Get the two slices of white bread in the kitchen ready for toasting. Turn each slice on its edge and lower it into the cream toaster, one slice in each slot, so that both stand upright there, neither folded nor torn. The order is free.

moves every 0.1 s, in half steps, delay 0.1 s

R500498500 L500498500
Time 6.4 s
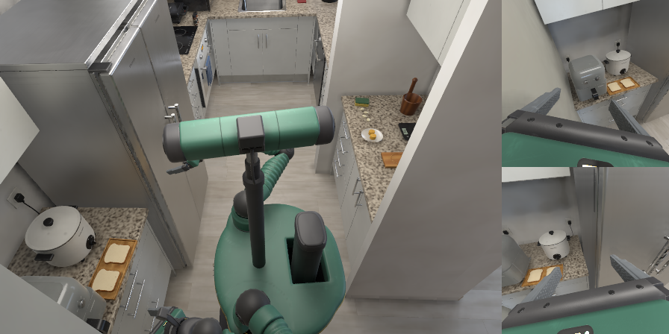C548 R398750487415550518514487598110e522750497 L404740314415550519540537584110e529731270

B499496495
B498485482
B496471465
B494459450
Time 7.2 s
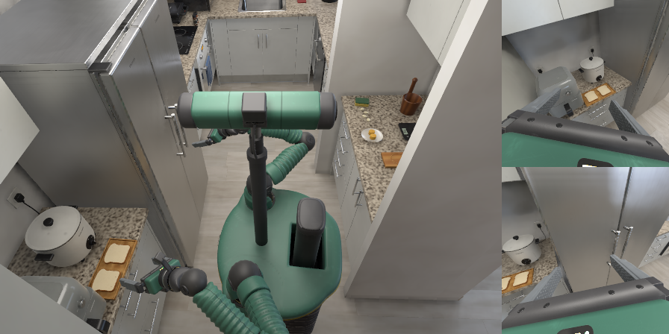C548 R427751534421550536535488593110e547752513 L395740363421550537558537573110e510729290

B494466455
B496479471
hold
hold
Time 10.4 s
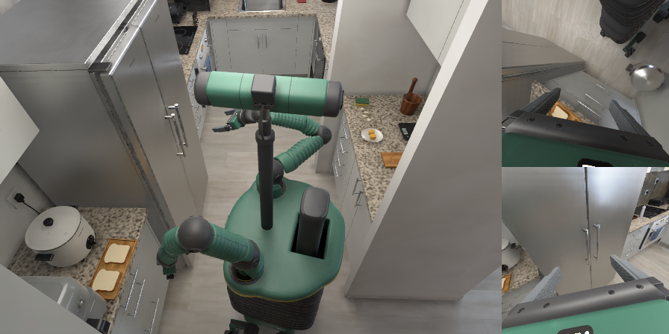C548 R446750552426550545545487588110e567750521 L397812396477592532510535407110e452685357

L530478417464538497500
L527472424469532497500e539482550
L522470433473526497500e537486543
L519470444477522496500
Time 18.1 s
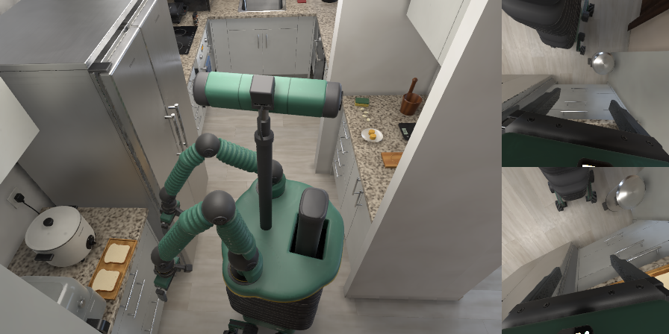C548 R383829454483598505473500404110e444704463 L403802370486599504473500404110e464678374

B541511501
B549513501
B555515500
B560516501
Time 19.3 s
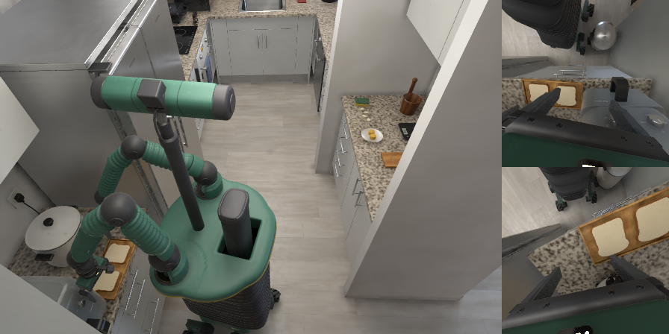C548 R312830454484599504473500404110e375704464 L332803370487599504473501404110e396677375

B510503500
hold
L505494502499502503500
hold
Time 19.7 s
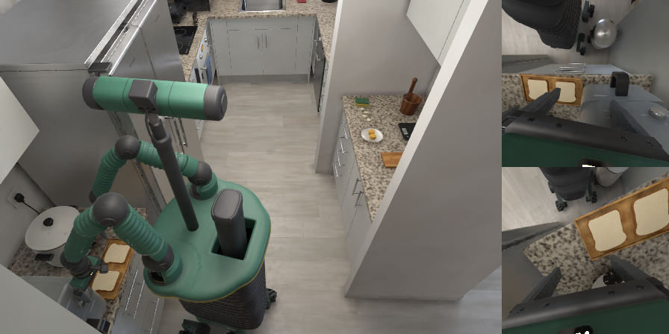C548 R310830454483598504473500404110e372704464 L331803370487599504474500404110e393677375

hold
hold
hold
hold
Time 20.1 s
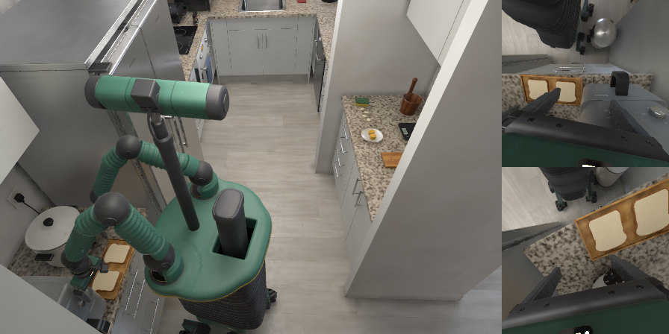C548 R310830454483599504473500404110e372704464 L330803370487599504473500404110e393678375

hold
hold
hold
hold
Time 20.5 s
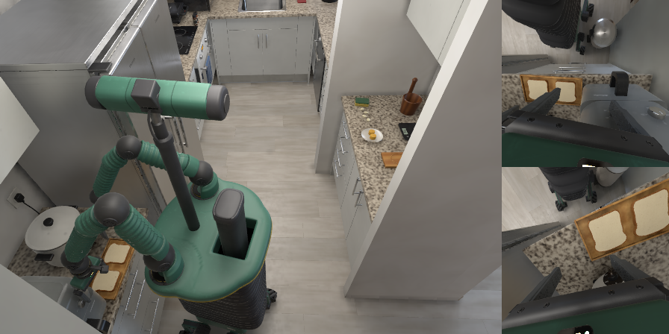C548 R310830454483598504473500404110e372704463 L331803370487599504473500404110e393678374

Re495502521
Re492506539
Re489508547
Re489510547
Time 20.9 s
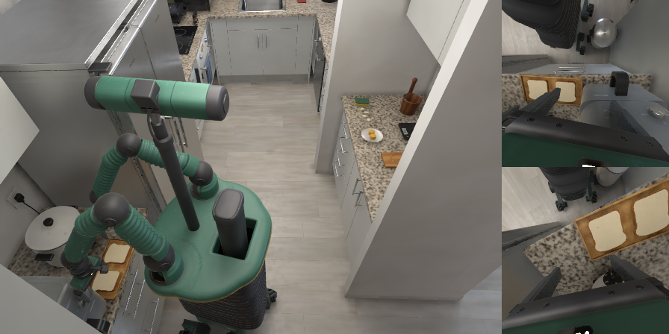C548 R310830454483598505473500404110e371705469 L331803370487599504473500404110e393678375

R503498501500500500460e489512547
R503500494500498500460e490514531
R504502486501498497460
R506508474503496494460
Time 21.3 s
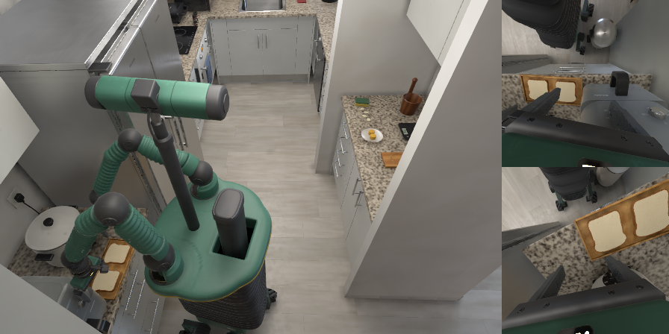C548 R310831453484599505474501403078e369707476 L331803370487599504473500404110e393678374

R507514459506492490460
R509520445508490489466
R509526433508490486500
R511528428510488485500
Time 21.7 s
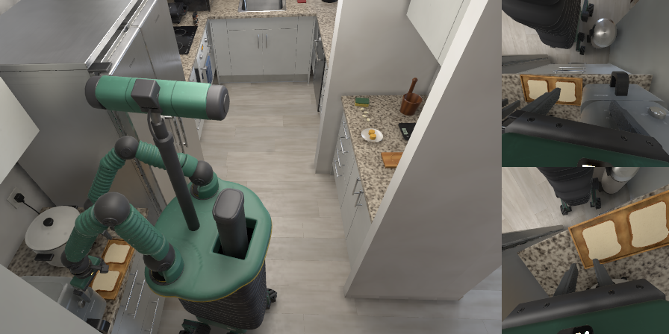C548 R311835442492599509481507402030e364714468 L331803370487599504473500404110e393678375

R511528428510488485500
R509526433508490489500
R508524441504492491500
R505520451
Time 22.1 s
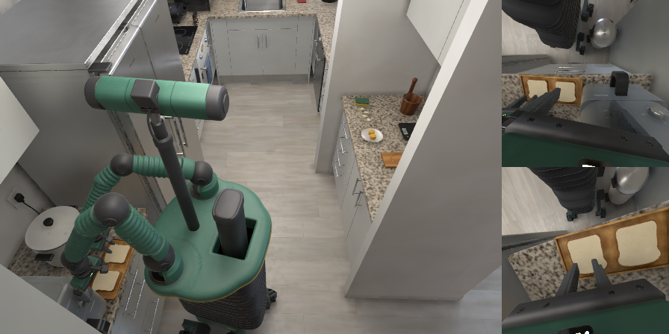C548 R312841427501599515489515402030e360726457 L331803370487599504473500404110e393678375

R505514463502498499500
R504510475e494526485
R505506484500500500500e494520497
R503502494e496512500
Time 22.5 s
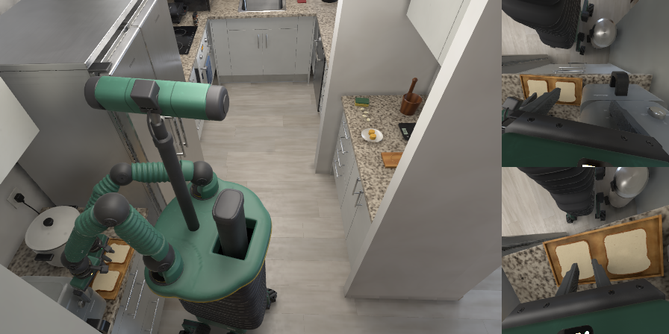C548 R313844421502599516490516402030e359731453 L331803370487599504473500404110e393678375

hold
hold
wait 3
R500496500
hold
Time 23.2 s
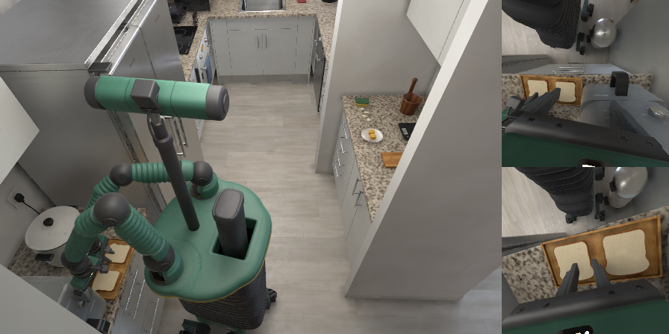C548 R313844421502599516490516402030e359732453 L331803370487599504473500404110e393678375

hold
hold
R502504504
R500516504
R497530504e490532503
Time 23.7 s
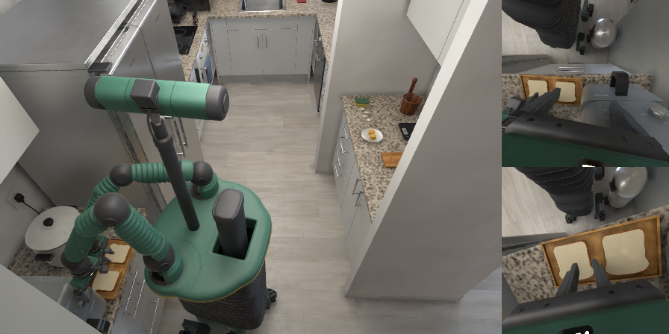C548 R313845421502599516490516402030e359732453 L331803370487599504473500404110e393678375

R496538505e489538506
R497536506e489538506
R497528504
R501522502
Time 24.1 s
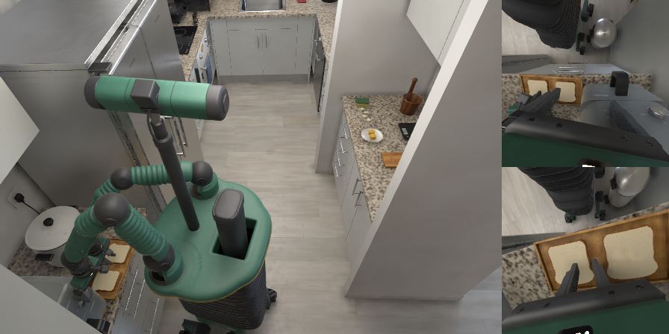C548 R311852421502599516490516402030e357739454 L331803370487599504473500404110e393678375

R502518504
R504512503
R504508503
hold
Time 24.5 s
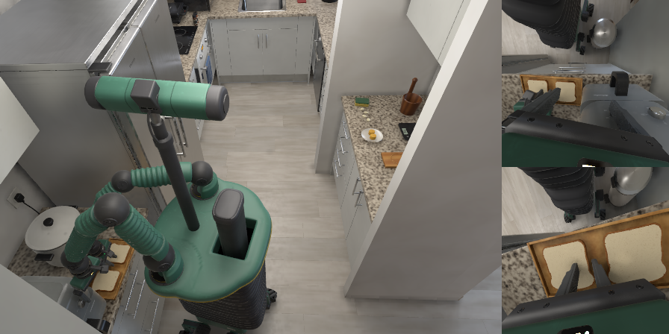C548 R311857421502599516490516402030e356742453 L331803370487599504473500404110e393678375

hold
hold
R503500501
R503502501
R501504502
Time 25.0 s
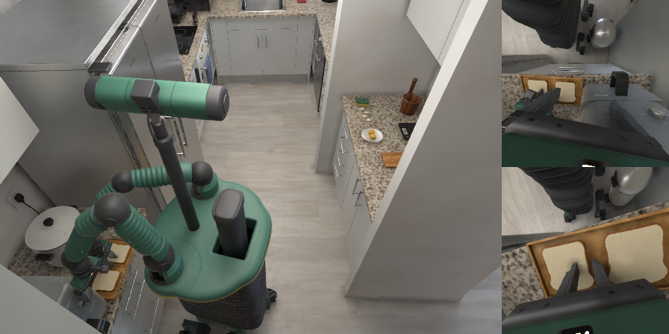C548 R311857422502599516490516402030e356743453 L331803370487599504473500404110e393678375

R502504504
hold
hold
R503502505500500500495
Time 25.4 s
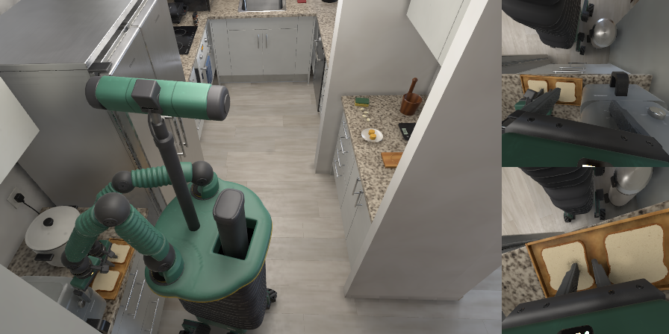C548 R311858422502599515490515402030e356743453 L331803370487599504473500404110e393678375

R502500508
R503500510
R503500510500500500495
R503502510
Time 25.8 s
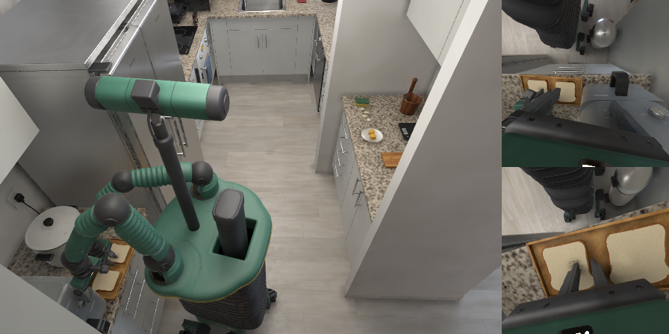C548 R311858422502599515490516402020e356742454 L331803370487599504473500404110e393678375

R502502508500500500495
hold
R503500505500500500495
hold
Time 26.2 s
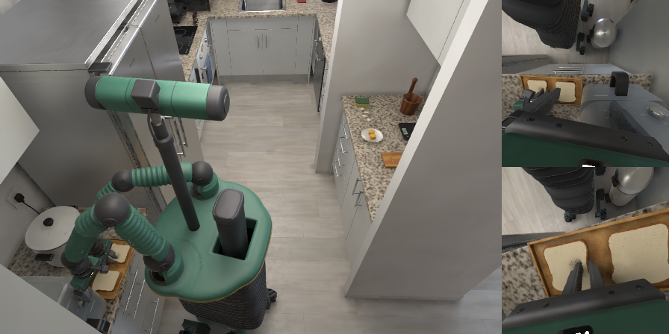C548 R311858423502599516490516402016e356742454 L331803370487599504473500404110e393678375

R502500504500500500497
hold
hold
R503494501503500501500
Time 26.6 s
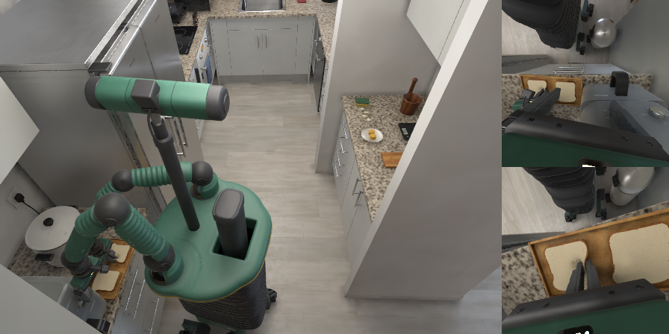C548 R311858424502599516490516402008e356742454 L331803370487599504473500404110e393678375

R504484498506500499500e502504495
R502474499e500498500
R502466499e500488504
R501458502498500501500
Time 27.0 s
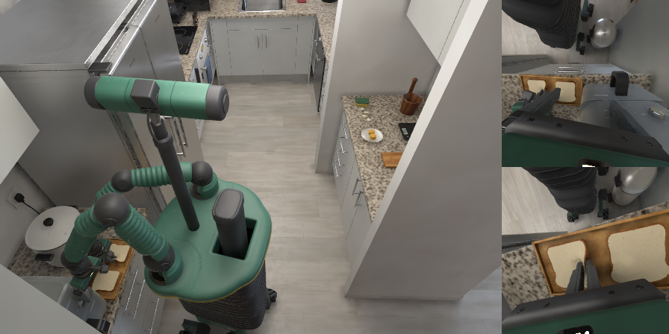C548 R311854423502598519490519402008e356742454 L330803370487599504473500404110e393678375

R504456503496500500500
R504452503488500502500
R504450503480500502500
R502450504473502501500
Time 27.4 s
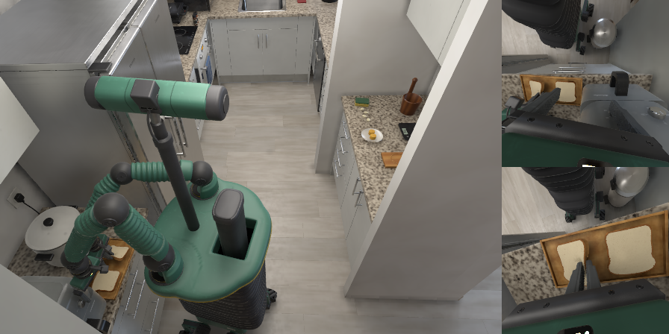C548 R311846423501599513490513401008e357734458 L331803370487599504473500404110e393677375

R502454504470500503500
R502462504468500504500
R504470498469500501500
R502482478469500501500
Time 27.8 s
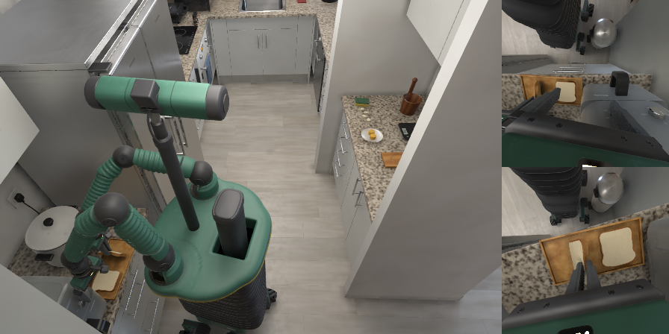C548 R311837424498600492490492401008e359725471 L331803370487599504473500404110e393677375

R499494462471500502500
R500504470476500502500
R500510491480500502500
R502510512
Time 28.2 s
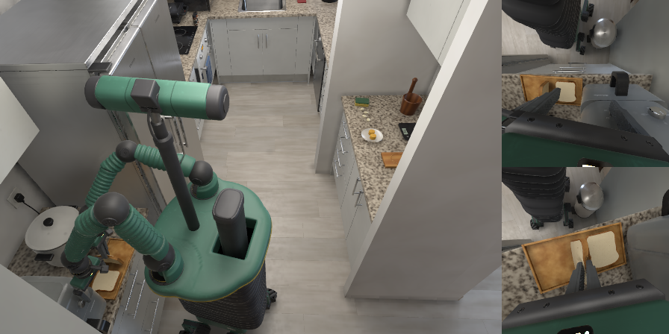C548 R311838418497596472490472405008e359727482 L331803370487599504473500404110e393678374

R505506525496500500500
R507504537e503506530
R508502544503500501500e506502531
R508502548504500500500e507496526
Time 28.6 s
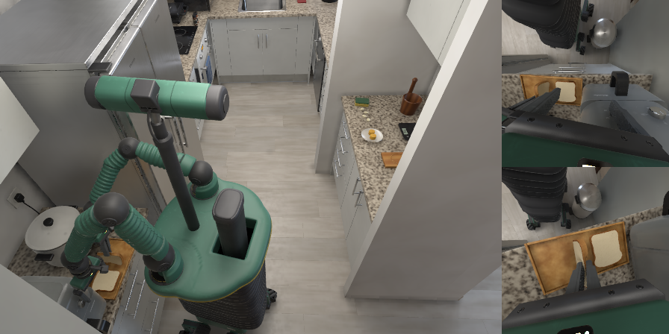C548 R311839423497595470490470405008e359728487 L331803370487599504473500404110e393678374

R506500545504500500500
R505500529
hold
hold
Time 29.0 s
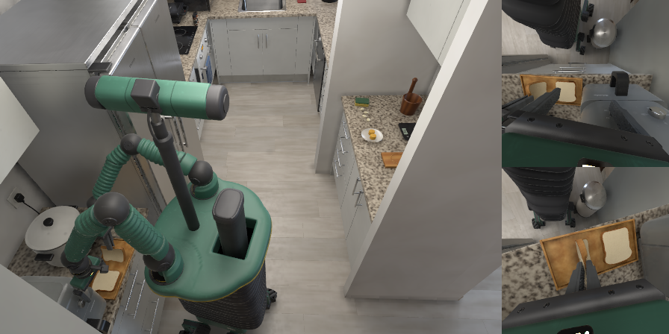C548 R312840431497596472490472404008e361726491 L331803370487599504473500404110e393678374

hold
hold
R501498493501500502520
R499500487504500503500
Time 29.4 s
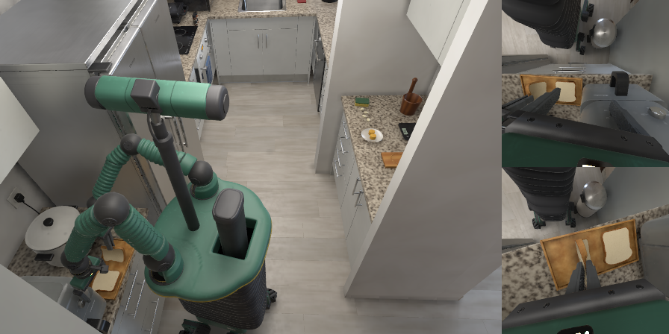C548 R312840430497596473490472404010e360726490 L331803370487599504473500404110e393678374

R500502488509502509500
R501502490518504515500
R501500490522504520500
R500496488523502521495
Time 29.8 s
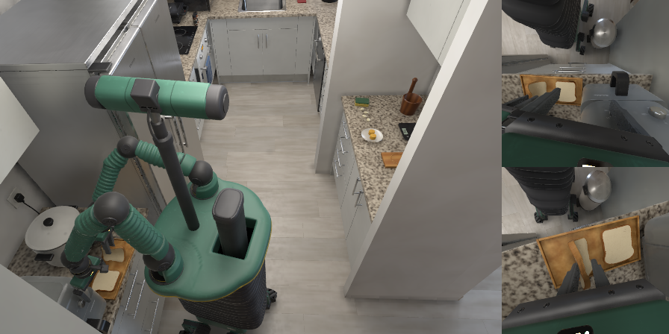C548 R312841428488598483491482402028e361720478 L331803370487599504473500404110e393678375

R500494488523502521500
R499492489521504522500
R499492494515502515500e514486447
Re498502496
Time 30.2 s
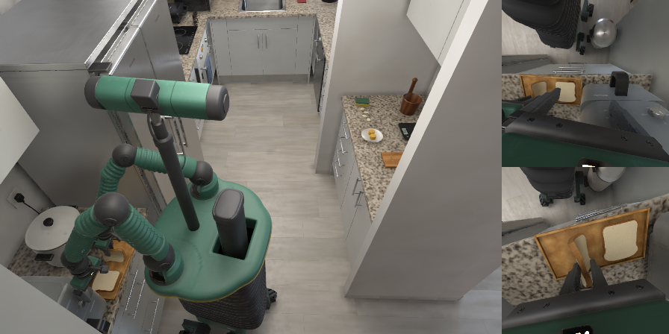C548 R311840425474597497491495401023e365714461 L331803370487599504473500404110e393678375

R502498504502500504495e493508513
R500500500506502506500e505502479
R501498497509502509495
R502494495508502507500
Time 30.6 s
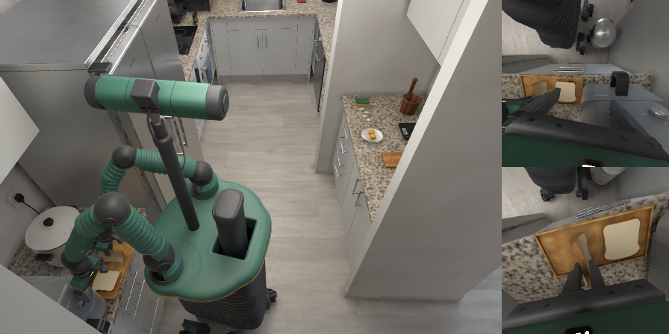C548 R311841425472596501490498401013e365715461 L331803370487599504473500404110e393678375

R504496498505500504496
R503498501501500502500
R503498501500500500497
R502496504
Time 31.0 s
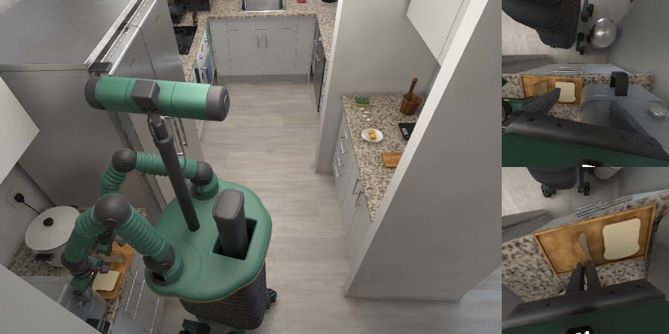C548 R311840424469595504490500401003e367714456 L331803370487599504473500404110e393678375

R502496504500500500504
hold
hold
R503492501 L503496501500500500460
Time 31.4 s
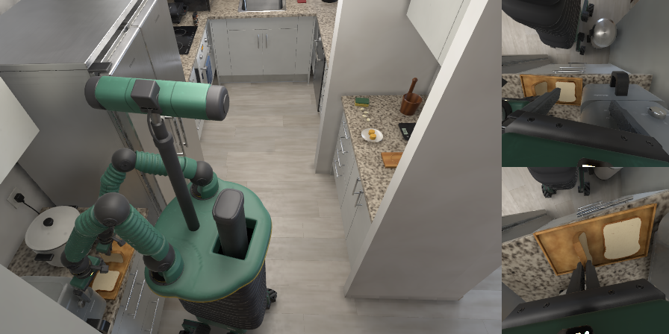C548 R311840424469595504490500401006e366714456 L331803370487599504473500404110e393678375

R503484501 L503496501500500500460
R504470500 L503498501500500500460
R505458502 L504498503500500500460
R510444506 L504496503500500500460
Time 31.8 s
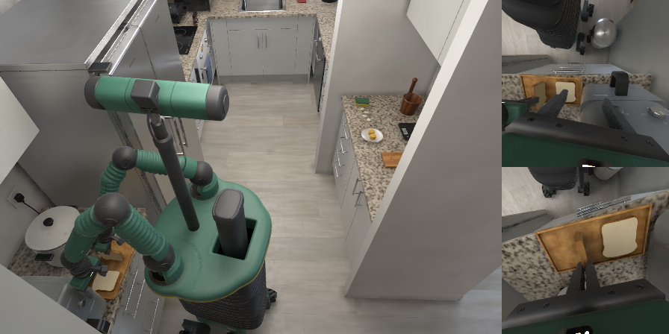C548 R311835424469595503490500401006e368711458 L331803370487599504473500404064e393678374

R514434513 L502496504498500501466
R518428524500502500500 L501496511498498501500
R521428539500504500500 L502496524497498499500
R522432556499506498500 L500496541496496497500
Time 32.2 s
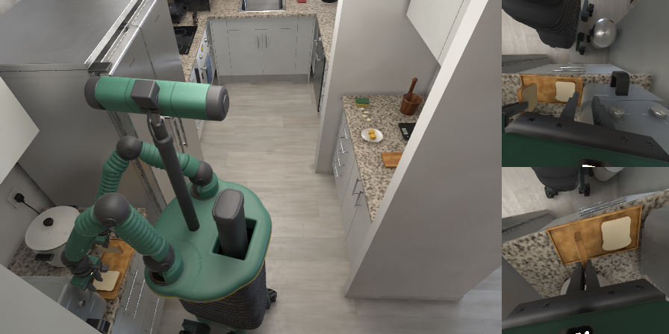C548 R313823427469595504489500401006e373703462 L330803371487599503474500403030e393678375

R521436571499506498500 L499498556494494497500
R521440580499506498500 L496500571491492496500
R520442582499508498500e549460553 L492504582491490496500
R520440582499508498500e552464549 L489514579493490495500
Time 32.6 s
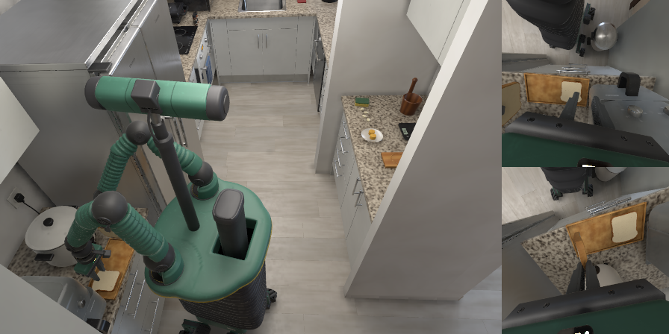C548 R318810442470595504485499401006e384693471 L329803383490599497478495403030e391678376

R521440584502508499500e557466542 L483528569493492495500
R521442584502508499500e561468533 L478548555494492497500
R520442582501508497500 L474562544496492497500
R521440580499508498500 L473572533496494497500
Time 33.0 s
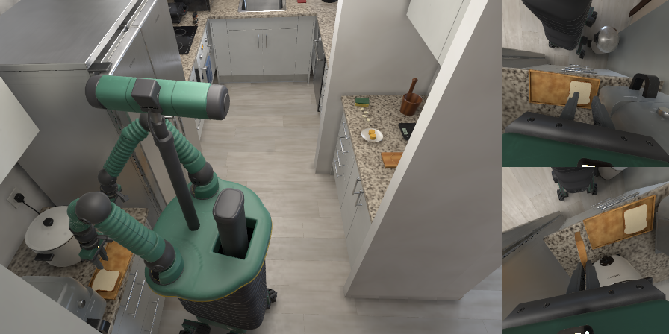C548 R322797461471595506478500402006e400684481 L324813398494599491484490402030e371684380

R520442578499506498500 L471576530496496497500
R519448572501506497500 L470578528497496499500
R518456561502506499500 L469576526497494499500
R512466543 L470572521496494500500
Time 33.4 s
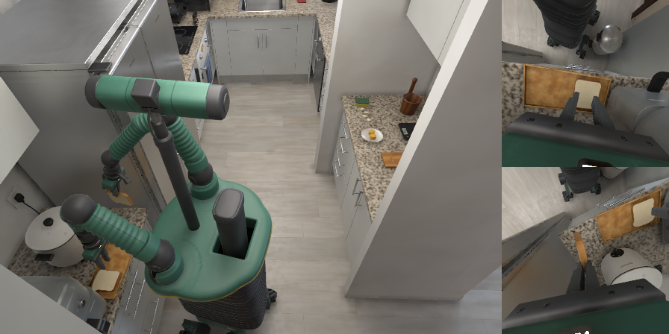C548 R326786476471596507474500403006e411680481 L318830404497599487487487402030e354696387

R508478527500502500500 L473566517496496500500
R505488513 L477554513
R505494504 L482540508498498501500
L487524505
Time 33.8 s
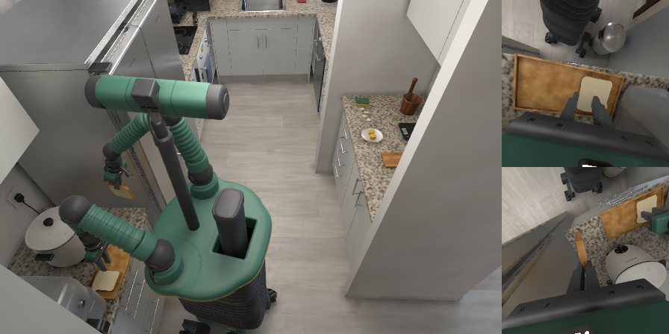C548 R327784479471596507473500404006e414679480 L313841407498599485489485402030e347705393

L492514502500498500500
hold
hold
hold
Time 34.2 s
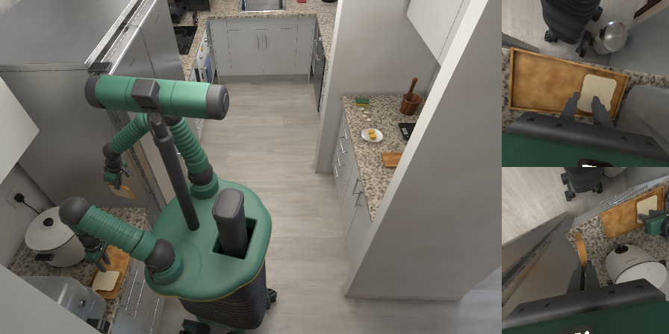C548 R327784479472596508473500404006e414679480 L311844407499599484490484402030e344709395

hold
hold
R502496499 L503496501
hold
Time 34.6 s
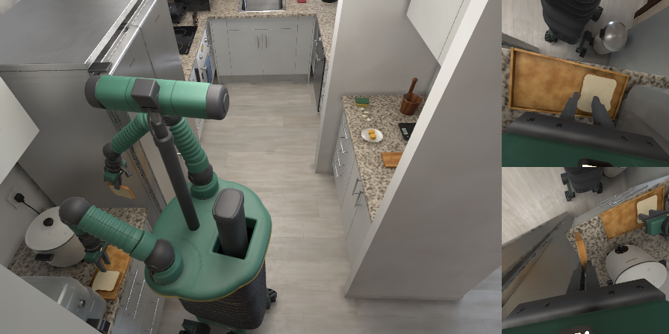C548 R327784479472596508473500404006e414679480 L311844407499599484490484402030e344709395

L503496501
hold
hold
L503498501
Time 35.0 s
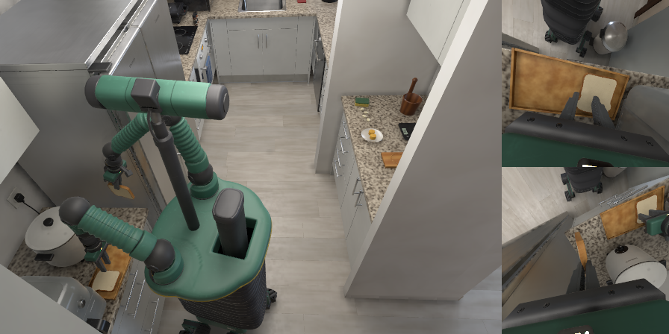C548 R327784479472596508473500404006e414679480 L312844408499599484490484402030e344708395

L502506499
L502516499
L500528500
L499538498
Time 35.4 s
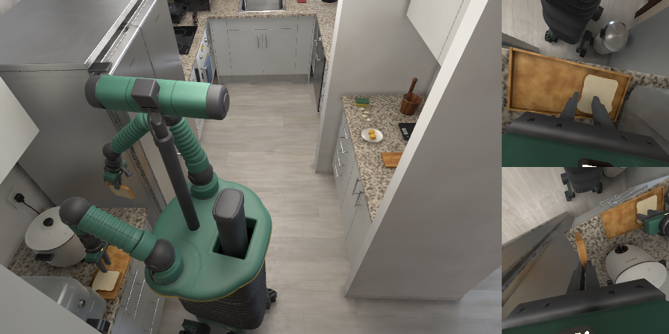C548 R327784479472596508473500404006e414679480 L311848408499599484490484402030e342711396

L499538498
L499532498
L501524497
L504518498
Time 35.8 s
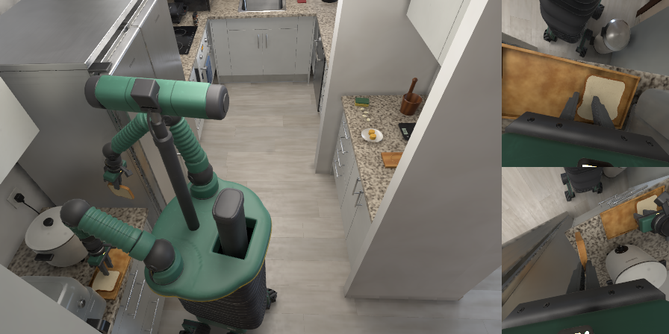C548 R327784479472596508473500404006e414679480 L311855407499599484490484402030e340716398

L502512499
L502508499500498500495
L503502496
L502500495501500502495
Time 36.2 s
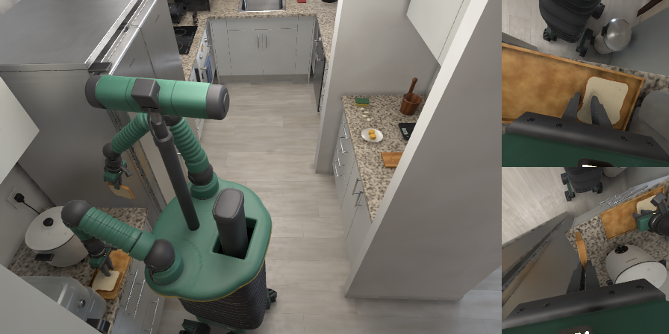C548 R327784479472596508473500404006e414679480 L311857407499599484491484402025e339719399

L501500493
L501500493500500500495
L501500493
L501500493500500500495
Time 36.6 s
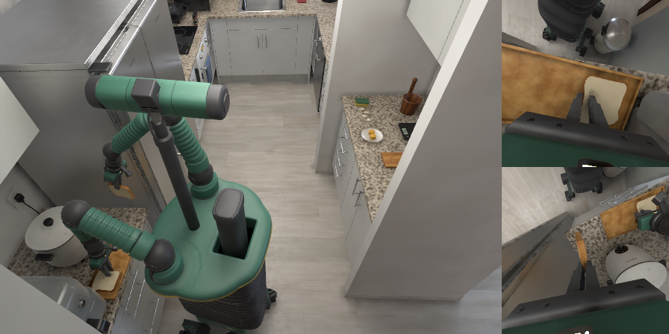C548 R327784479472596508473500404006e414679480 L311858406499599484491484402016e339719399

L502500495
L503500496500500500497
hold
hold
